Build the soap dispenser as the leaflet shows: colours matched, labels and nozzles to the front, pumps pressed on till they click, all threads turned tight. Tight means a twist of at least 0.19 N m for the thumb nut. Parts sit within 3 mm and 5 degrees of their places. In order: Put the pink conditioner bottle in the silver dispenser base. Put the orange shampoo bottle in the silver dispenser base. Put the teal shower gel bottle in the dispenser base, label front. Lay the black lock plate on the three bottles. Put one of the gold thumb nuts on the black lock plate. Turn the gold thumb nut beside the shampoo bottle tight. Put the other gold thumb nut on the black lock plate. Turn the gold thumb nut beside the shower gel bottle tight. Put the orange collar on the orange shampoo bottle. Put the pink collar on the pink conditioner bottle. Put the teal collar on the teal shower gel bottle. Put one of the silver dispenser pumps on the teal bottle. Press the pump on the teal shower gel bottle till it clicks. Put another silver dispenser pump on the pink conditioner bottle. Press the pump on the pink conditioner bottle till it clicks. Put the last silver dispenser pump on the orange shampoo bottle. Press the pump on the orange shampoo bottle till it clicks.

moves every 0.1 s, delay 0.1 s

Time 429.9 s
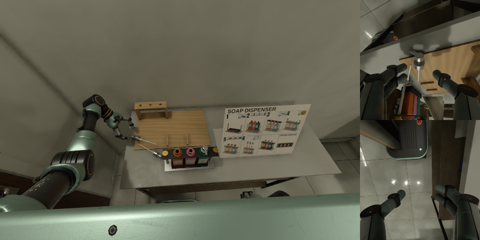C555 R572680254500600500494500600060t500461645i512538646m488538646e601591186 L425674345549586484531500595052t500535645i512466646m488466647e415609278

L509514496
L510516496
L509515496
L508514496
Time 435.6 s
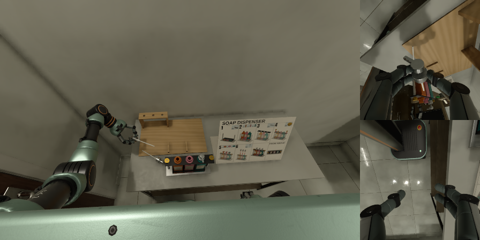C555 R572680253500600500494500600060t500461645i512538646m488538646e601591186 L428680339553584487553479582022t500521645i512484646m488480647e415614271

L488478482521529489500
L488478482522530489500
L487478482523530489500
L487479482524528490500
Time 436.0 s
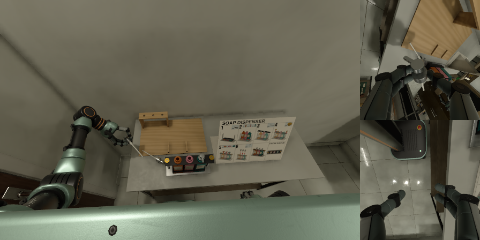C555 R572680254500600500494500600060t500461645i512538646m488538646e601591186 L424672332560579489574450544022t500521645i512484646m488480647e408616263

L487478482525528490500
L488478482525528490500
L488479483525527490500i500509497m500515495
L488479482526526490500
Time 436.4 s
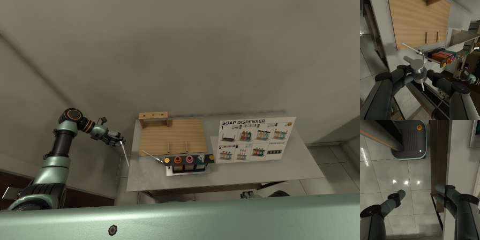C555 R572680254500600500494500600060t500461645i512538646m488538646e601591186 L419663325566574491574433493022t500521645i512484646m488480647e399615254

L488479482527526490500
L488479483527525491500
L488479483527525491500
L488479482528524491500
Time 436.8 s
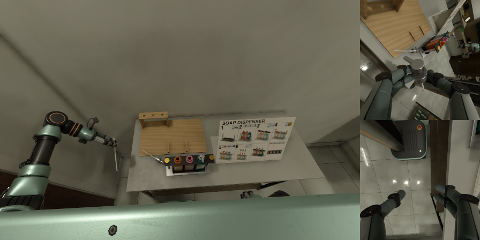C555 R572680254500600500494500600060t500461645i512538646m488538646e601591186 L414654319572569493554437444022t500522645i512485646m488480647e389610246

L488478482529524491500
L488478482530523492500
L488479483529522492500
L488479483530522492500
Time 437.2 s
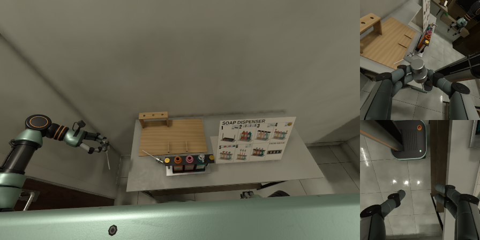C555 R572680254500600500494500600060t500461645i512538646m488538646e601591186 L409646312578563495523465409022t500522645i512485646m488480647e379603238

L489480483529521492500
L490481484527520493500
L493486489520515494500
L495490493513510496500
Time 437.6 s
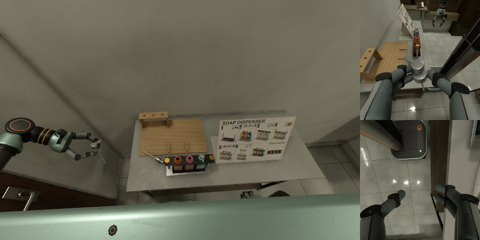C555 R572680254500600500494500600060t500461645i512538646m488538646e602591187 L405638305582556495493502400022t500522645i512485646m488480647e371592231

L498495496506505498500
hold
hold
hold
hold
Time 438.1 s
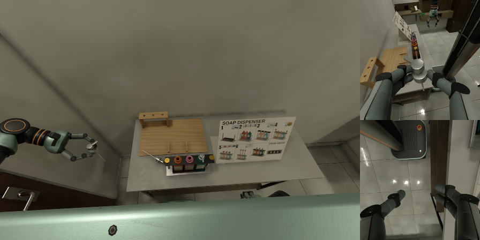C555 R572680254500600500494500600060t500461645i512538646m488538646e601591186 L404636304584555495487510401022t500522645i512485646m488480647e369589230

hold
B500495500
B500487500
B499476500
B499466500
B499456500
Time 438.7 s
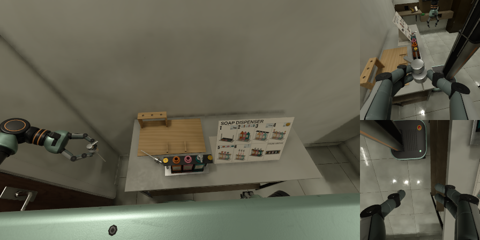C555 R573680254501600500495500600060t500461645i512538646m488538646e604591187 L405637304584554495487510401022t500522645i512485646m488480647e371589230

B499448500
B499442501
B499436501
B499431501
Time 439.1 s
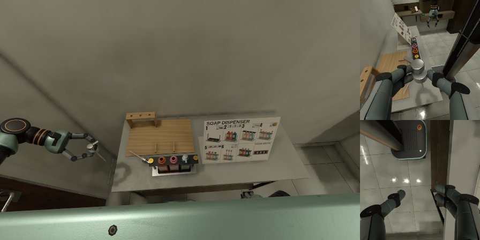C555 R573680254500600500494500600060t500461645i512538646m488538646e602591187 L404636304584555495487510401022t500522645i512485646m488480647e369589230

B498430500
Li500508497m500516494 B498426500
B498426500
B499430500
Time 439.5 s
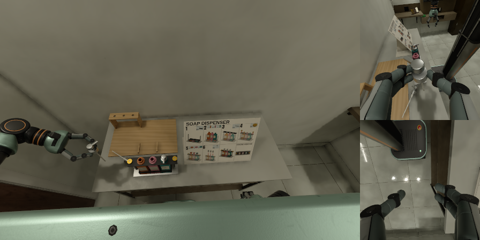C555 R573680254501600500494500600060t500461645i512538646m488538646e603591186 L404637304584554495487510401022t500522645i512485646m488480646e370589230

B499431500
B499436501
B499440501
B499447500
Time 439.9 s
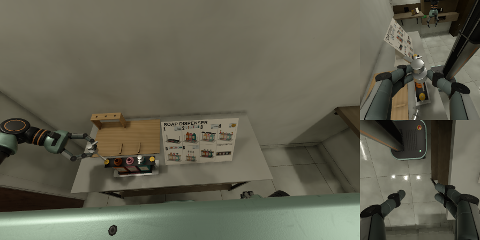C555 R572680254500600500494500600060t500461645i512538646m488538646e600591186 L403636304583555495487510401022t500522645i512485646m488480646e368589230

B499456500
B499464500
B499473500
B500485500
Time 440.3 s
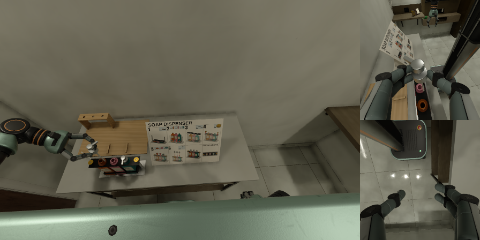C555 R572680254500600500494500600060t500461645i512538646m488538646e600591187 L403636304583555495487510401022t500522645i512485646m488480646e368589230

B500494500
hold
hold
hold
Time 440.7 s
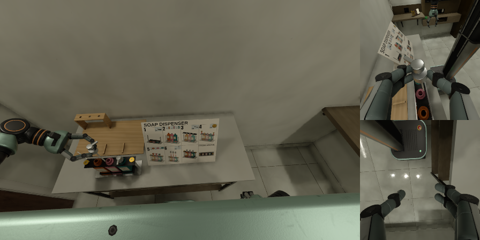C555 R572680254500600500494500600060t500461645i512538646m488538646e601591186 L403636304584555495487510401022t500522645i512485646m488480646e368589230

hold
hold
L502503502
L500508505501499501500
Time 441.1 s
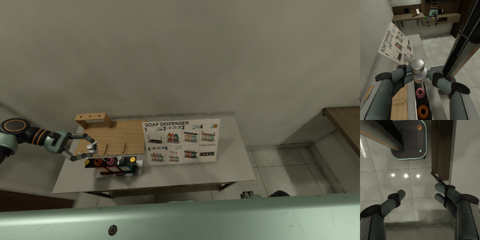C555 R572680254500600500494500600060t500461645i512538646m488538646e601591187 L404636304584555495487510401022t500522645i512485646m488480646e369589230

L499507504
hold
hold
hold
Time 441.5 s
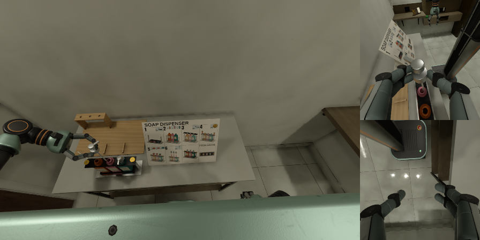C555 R572680254500600500494500600060t500461645i512538646m488538646e602591186 L404639305583555496488511401022t500522645i512485646m488480646e371592231

hold
L501499500
hold
L500501500500500499500
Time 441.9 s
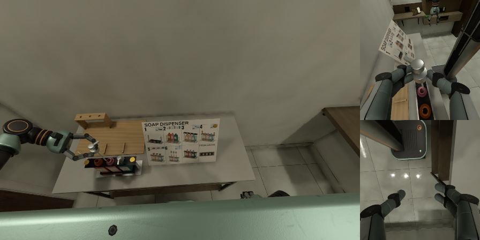C555 R572680254500600500494500600060t500461645i512538646m488538646e601591187 L403639305583555496488511401022t500522645i512485646m488480646e370592231

L500502500501500498500
L501505500503500496500
L501506500504500496500
L501505499503500497500
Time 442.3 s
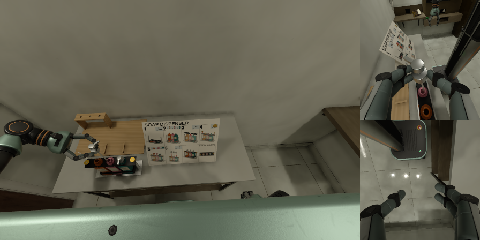C555 R572680254500600500494500600060t500461645i512538646m488538646e602591186 L403640306585553497488513402022t500522645i512485646m488480646e372593232

L501503499
hold
L500500500
hold
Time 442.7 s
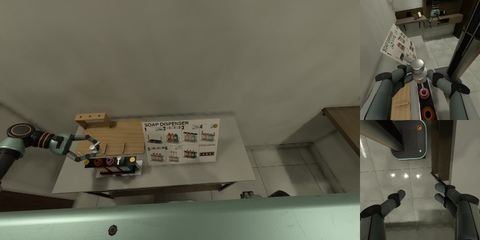C555 R572680254500600500494500600060t500461645i512538646m488538646e601591187 L404642306586551498489516402022t500522645i512485646m488480646e373595232

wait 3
L500498500
L499498500501500501500
hold
hold
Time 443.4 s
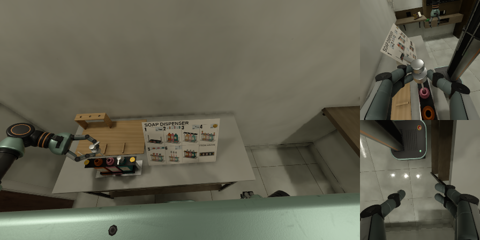C555 R572680254500600500494500600060t500461645i512538646m488538646e601591186 L403642306586551498489516402022t500522645i512485646m488480646e372595232

L501499499
L501500499
L501501499
L501503499499500500500
L501504499
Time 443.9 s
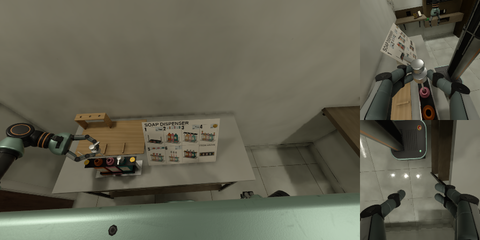C555 R572680254500600500494500600060t500461645i512538646m488538646e601591186 L403642306586551499488516402022t500522645i512485646m488480646e372595232

L501504499
L501504499
L500504500
L500504500
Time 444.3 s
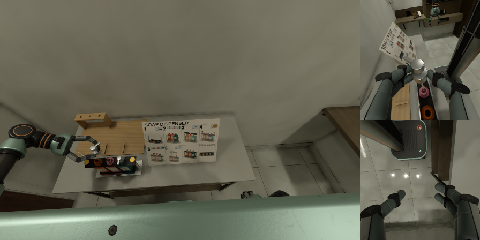C555 R572680254500600500494500600060t500461645i512538646m488538646e601591186 L403644306586551498488516402022t500522645i512485646m488480646e373596232

L500503500
L501502499
hold
hold
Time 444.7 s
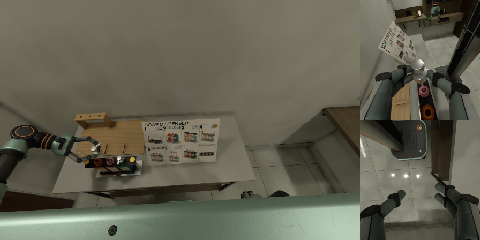C555 R572680254500600500494500600060t500461645i512538646m488538646e601591186 L403645306586551498488516402022t500522645i512485646m488480646e374597233

hold
L501503500
L501508500
L500516500
L500523499
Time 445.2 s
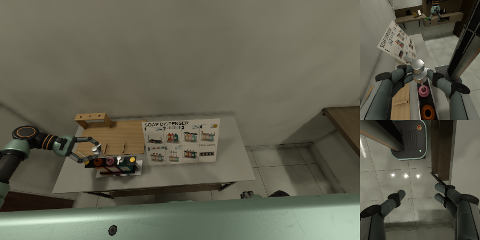C555 R572680254500600500494500600060t500461645i512538646m488538646e601591187 L403647306586551498488516402022t500522645i512485646m488480646e375599233

L501528499501500500500
L501531500
L500530500
L501527500
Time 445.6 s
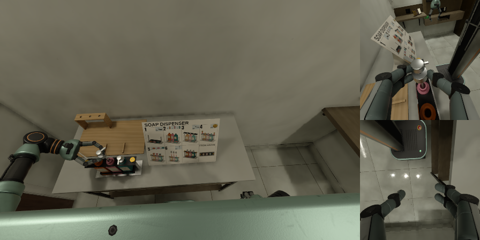C555 R572680254500600500494500600060t500461645i512538646m488538646e601591186 L403658306586551499489516402022t500522645i512485646m488480646e381605236

L501520500
L501513499
L500505499
hold
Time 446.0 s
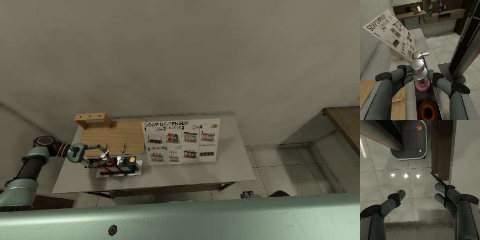C555 R572680254500600500494500600060t500461645i512538646m488538646e601591186 L403667306586551498489516402022t500522645i512485646m488480646e385608240

hold
hold
hold
L501502499
L501505499
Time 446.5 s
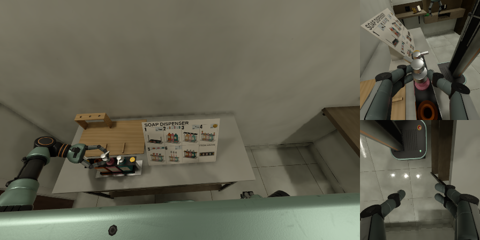C555 R572680254500600500494500600060t500461645i512538646m488538646e601591186 L403668306586551498488516402022t500522645i512485646m488480646e385608240

L501507499
L501506499
L501504500
L500501500
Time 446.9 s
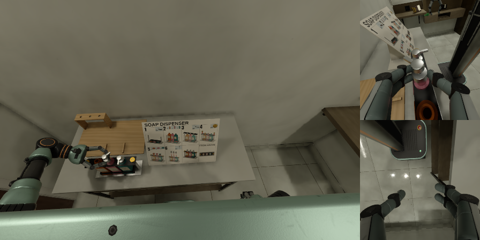C555 R572680254500600500494500600060t500461645i512538646m488538646e601591186 L403670305586551498488516402022t500522645i512485646m488480646e387609241

hold
hold
Lt500487496m500517493
hold
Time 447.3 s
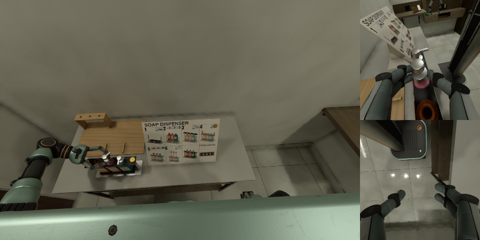C555 R572680254500600500494500600060t500461645i512538646m488538646e601591186 L403671306586551498488516402022t500522645i512485646m488480646e387609242

L501500499
L501502499
L501504499
L500504500501500500500
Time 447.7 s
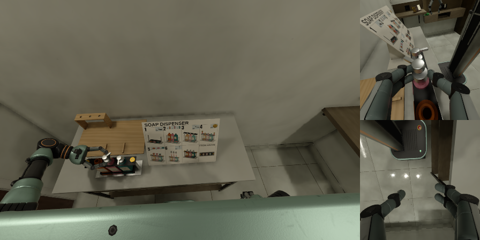C555 R572680254500600500494500600060t500461645i512538646m488538646e601591186 L403672305586551498488516402022t500522645i512485646m488481646e387610242

L500505500
L500505499
L501505499
L501505499
